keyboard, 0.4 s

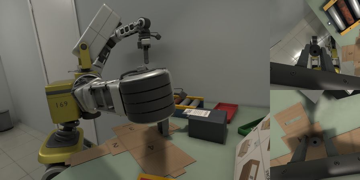R 82 285 537, 0 100 0, 26 0 -97, 39. L 65 31 898, 0 100 0, 3 0 -100, 26. Base. Camera 301, -2 21 98, 100 9 0

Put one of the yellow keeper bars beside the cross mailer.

R> r30 w1 L> x4
